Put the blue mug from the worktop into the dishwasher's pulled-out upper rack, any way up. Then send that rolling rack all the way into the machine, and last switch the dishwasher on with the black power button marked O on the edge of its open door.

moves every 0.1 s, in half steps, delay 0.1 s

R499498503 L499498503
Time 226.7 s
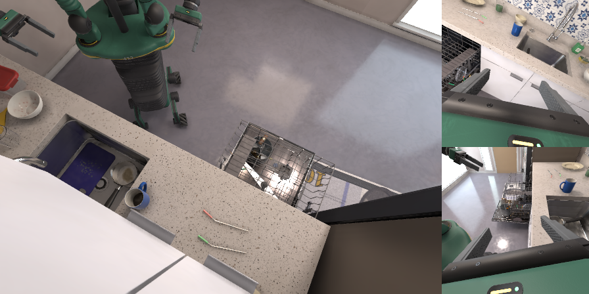C570 R319699434581552473478484404110e309666516 L456709443471553420404486526110e408666535

B502502496
B506509486
B512518474
B518526462
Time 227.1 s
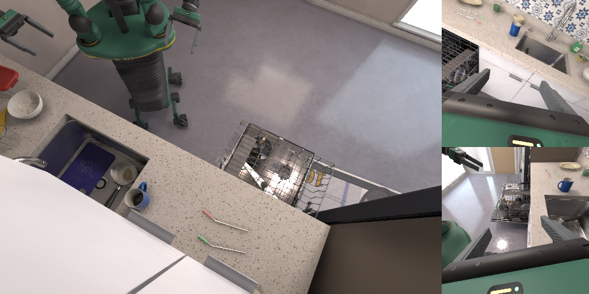C570 R317699435580551469473485405110e313666516 L455708437468553422405487530110e412666531

R516496498 B523532450
L512502498 B528538441
B532542434
B534544429
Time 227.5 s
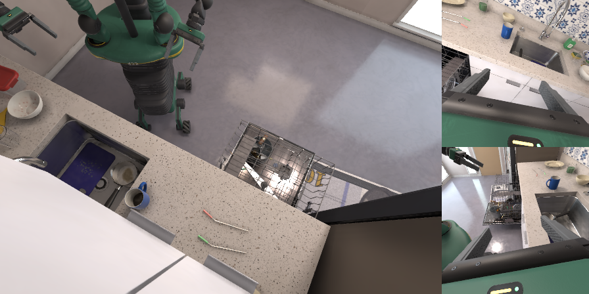C570 R319699434574552458459484410110e324666516 L456709416456553427411486544110e424666517

B535545427
B535545428
B533543431
B530540437
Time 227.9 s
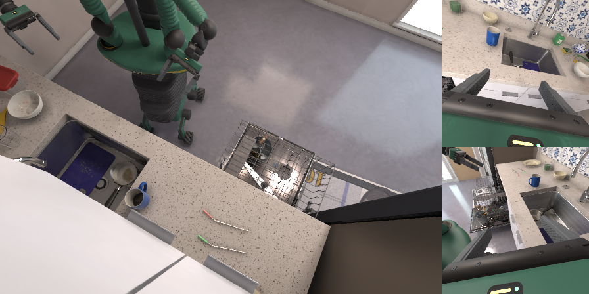C570 R319699433563552442440484421110e341666512 L448709384441553439423486562110e440666491

B526535444
B522529454
B516522466
B510514479
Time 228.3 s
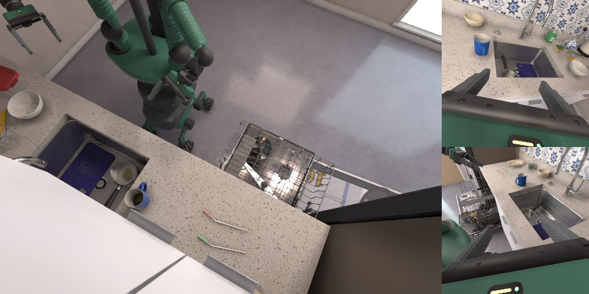C570 R319699431553552433429484432110e354666506 L439710363432553450434486574110e448666469

B504505491
hold
hold
hold
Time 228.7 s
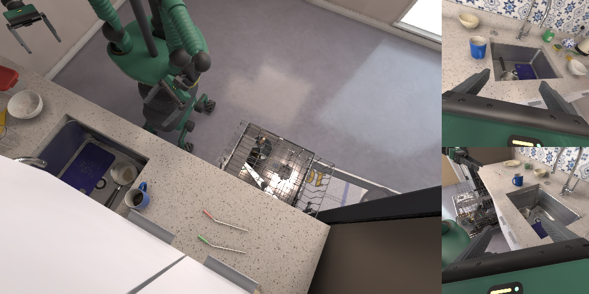C570 R318699432551552431427484434110e357666504 L436709361431553451436486576110e449666464

hold
hold
hold
hold
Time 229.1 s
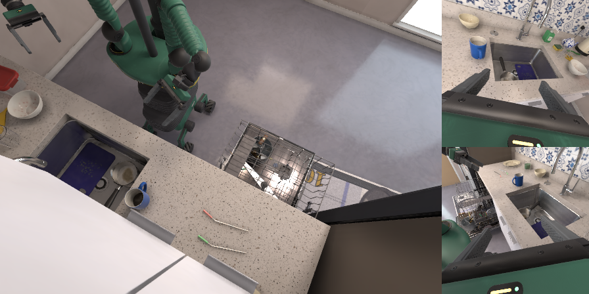C570 R318699432551552432427484434110e357666504 L437709360431553451436486576110e449666463

hold
hold
hold
L503500490
L506502476499498498500
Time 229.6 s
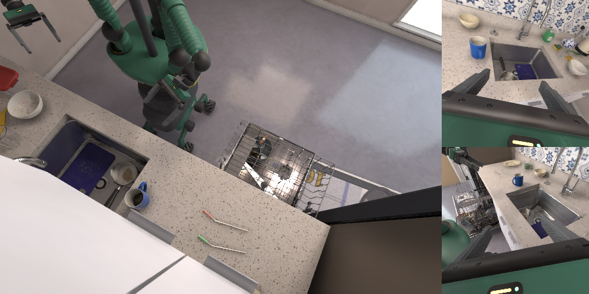C570 R318699432551552431427484434110e357666504 L437709360431553451436486576110e449666463

L510504453500496496500
L513508433500494496500
L515512415502494493500
L513514403502492493500
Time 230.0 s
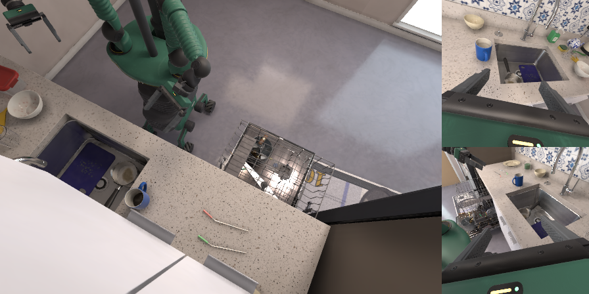C570 R318699432551552431427484434110e357666504 L438711351433555450434487574110e452666456

L511514398502490493500
L508516397499488492500
L503516399499488492500
L494518400501486491500
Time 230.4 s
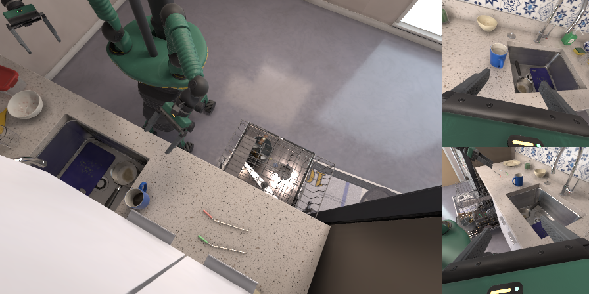C570 R318699432551552431427484434110e357666504 L440715327440560447429490569110e457670435

L489522402502484489500
L481524404502482489500
L473528416504478488500
L465532430506474487500
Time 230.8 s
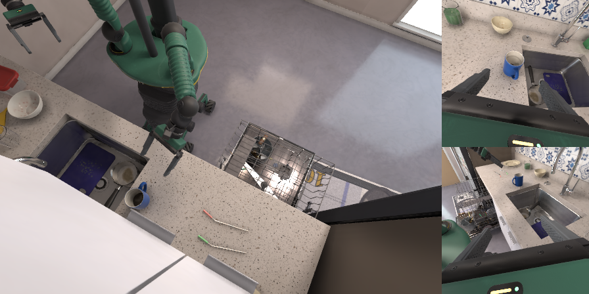C570 R318699432551552431427484434110e357666504 L437721306451566443421494561110e455677420

L464532449506474487500
L469528469504476488500
L477518485503482490500
L485508495502488495500
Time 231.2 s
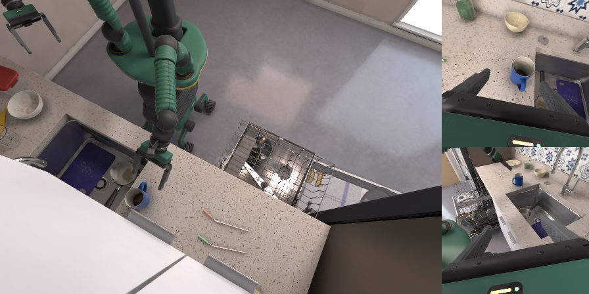C570 R318699432551552431427484434110e357666504 L431728297466572440412498548110e449680416

hold
hold
hold
hold
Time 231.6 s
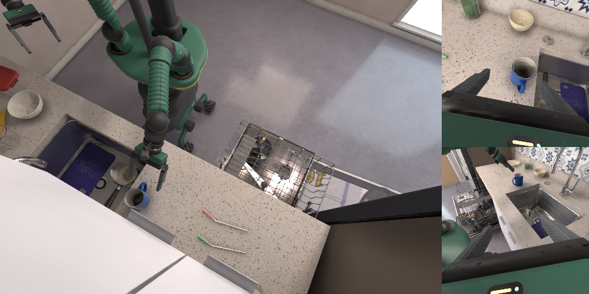C570 R318699432551552431427484434110e357666504 L429729296471574439410500543110e446680415

hold
L501496504
hold
L501494504
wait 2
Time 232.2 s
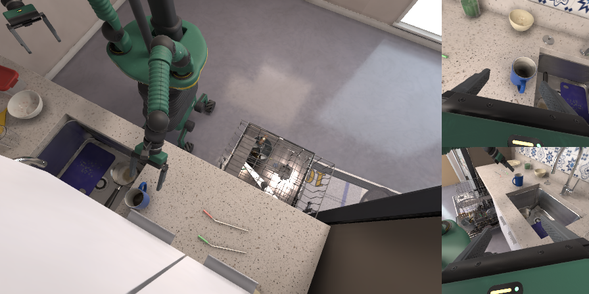C570 R318699432551552431427484434110e357666504 L429729296471574439410500543110e446680416

hold
L493504498500498500500
L482510492500496500500
L468520484500496500500
L457528478500496500500
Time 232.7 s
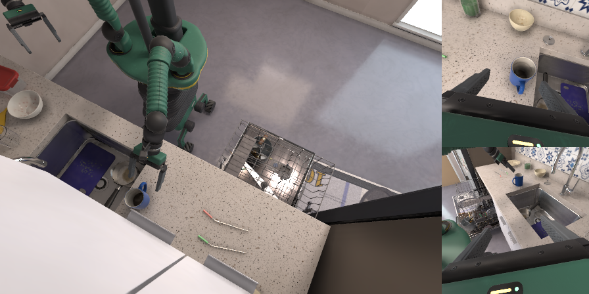C570 R318699432551552431427484434110e357666504 L428730295471574439409500542110e445681415

L457536471500494500500
L460538468
L470540466
L481540467498498501500
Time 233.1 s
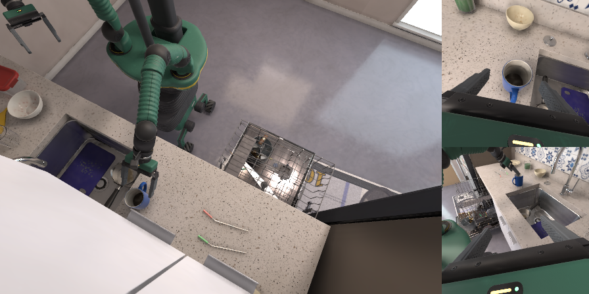C570 R318699432551552431427484434110e357666504 L418739288474574439408500539110e440688407

L487536471
L489526476
L493516486
L497508493
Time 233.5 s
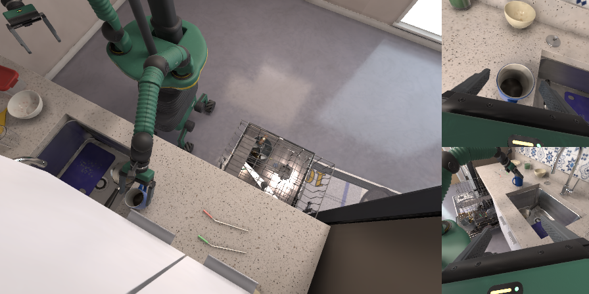C570 R318699432551552431427484434110e357666504 L415747282474574438408500539110e438694402

L499502498
hold
L501496502
L501496502500500500460
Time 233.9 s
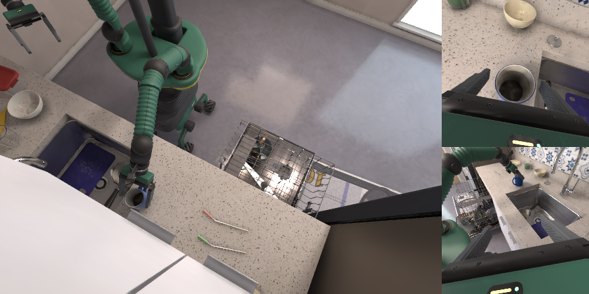C570 R318699432551552431427484434110e357666504 L415748281474574438408500539110e438694401

L501496502500500500460
L501496502500500500460
L501496502500500500460
L501496502500500500460
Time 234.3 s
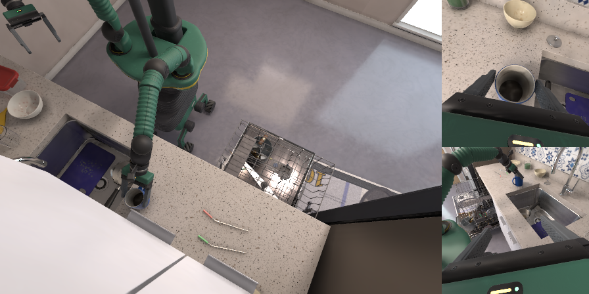C570 R318699432551552431427484434110e357666504 L415748281474574438408500539079e438695401

L501496502500500500490
L501496504500500500490
L501496504500500500490
hold
hold
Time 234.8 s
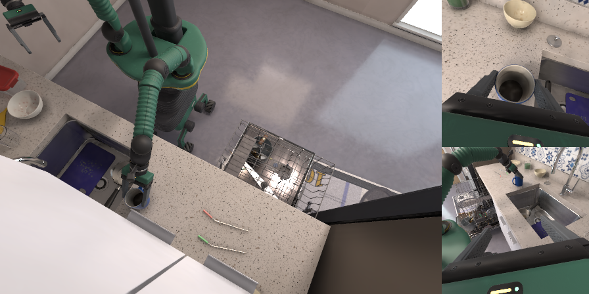C570 R318699432551552431427484434110e357666504 L415748281474574438408500539079e438695401

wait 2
L501486502
L501474502
L501456502
L501444504
L501448504
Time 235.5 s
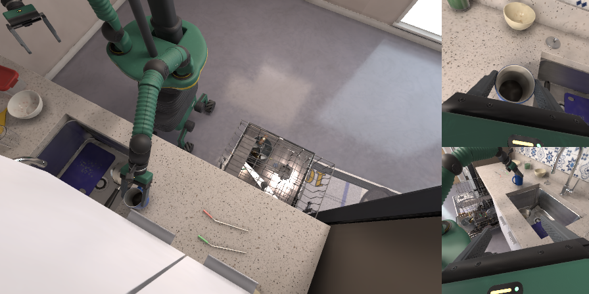C570 R318699432551552432427485434110e357666504 L415742281474574438408500539079e438695401

L501464504
L501482504
L501490502
hold
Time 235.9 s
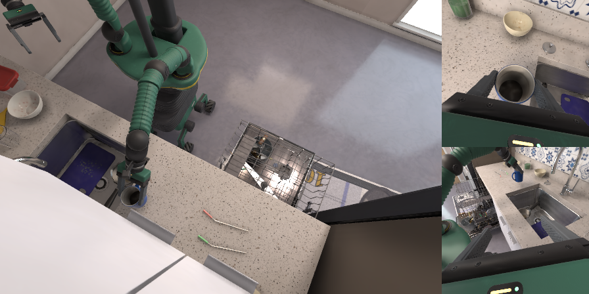C570 R318699432551552431427484434110e357666504 L415737281474574438408500539079e438695400

hold
hold
L512494504
L528494507
L554494508497498499500
